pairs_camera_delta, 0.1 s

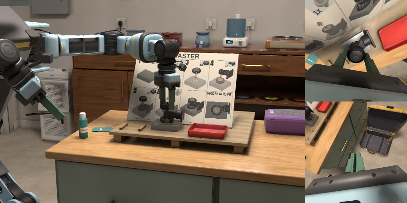R -249 35 1101, 62 71 35, 28 21 -93, 4. L 54 12 1548, 1 98 22, 50 18 -85, 51. Base. Camera 1154, -1 -97 -23

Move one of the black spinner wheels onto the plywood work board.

R: position x=+0 y=+1 z=+0 rotation rx=+0.0 ry=+0.0 rz=+0.0 grip=-4 | L: position x=+0 y=-2 z=-1 rotation rx=+0.0 ry=-0.1 rz=+0.0 grip=-9 | base forward=+0 left=+0 turn_left=+0.0
